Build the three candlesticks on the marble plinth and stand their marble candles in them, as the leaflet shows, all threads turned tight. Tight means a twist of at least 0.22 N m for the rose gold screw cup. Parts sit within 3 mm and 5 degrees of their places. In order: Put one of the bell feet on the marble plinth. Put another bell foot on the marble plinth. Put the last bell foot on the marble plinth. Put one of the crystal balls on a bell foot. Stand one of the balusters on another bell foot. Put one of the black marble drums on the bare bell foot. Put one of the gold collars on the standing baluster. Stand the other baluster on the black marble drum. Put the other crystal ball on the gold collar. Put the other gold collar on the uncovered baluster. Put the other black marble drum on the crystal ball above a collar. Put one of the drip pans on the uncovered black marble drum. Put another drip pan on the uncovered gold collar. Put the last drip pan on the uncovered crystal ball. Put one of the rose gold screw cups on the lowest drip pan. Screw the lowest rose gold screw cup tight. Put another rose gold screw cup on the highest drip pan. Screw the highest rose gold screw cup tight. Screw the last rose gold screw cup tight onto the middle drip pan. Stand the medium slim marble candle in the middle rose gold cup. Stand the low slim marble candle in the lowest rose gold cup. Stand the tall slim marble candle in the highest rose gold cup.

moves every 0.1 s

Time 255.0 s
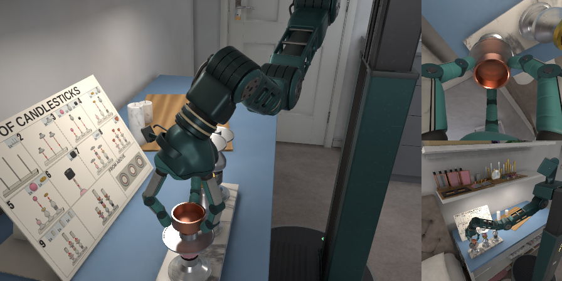C526 R491593370500600500591500542058t500462652i532519652m468518652e535558433

R500499500500463500500t500509498i489494497m511493497
R499500501500492500500t500510498i487492496m513492496
R499500501500521500500
R500500500500543500500t500507498i489494496m511494496
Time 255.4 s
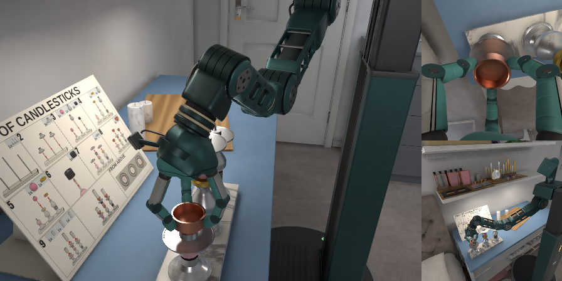C526 R491593370500600500583500556052t500465652i530517652m471517652e534560434

R500500500500552500500t500505499i492496498m508496498
R500499500500549500500t500502499i497498499m502499499
R500499501500537501500t500499500i501500500m499500500
R500499500500508501500t500499500i501501500m499501500
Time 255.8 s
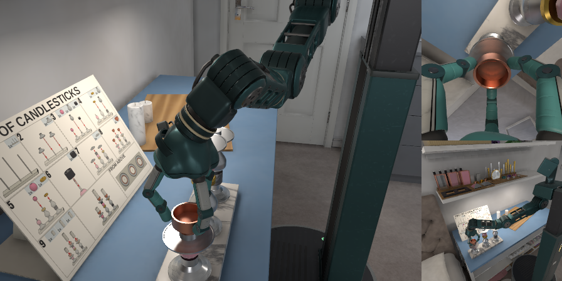C526 R491593370500600500600500494054t500464652i531518652m470517652e536548428

R500499500500478500500t500498500i502501500m499501500
R500500501500457499500t500498500m498501500
R500500501500449500500t500502500m500500501
R499500500500451500500i496497499m504497499
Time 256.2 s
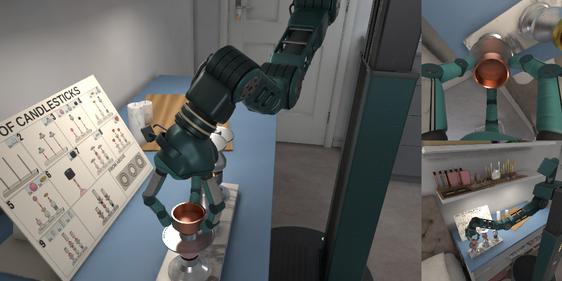C526 R491593370500600500591500542058t500463652i533519652m468518652e535558433

R499500500500462500500t500507499i491495498m510494498
R499500500499492500500t500509497i487492496m514492495
R500500500499522500500
R500500500500543500500t500507498i490494497m512493496
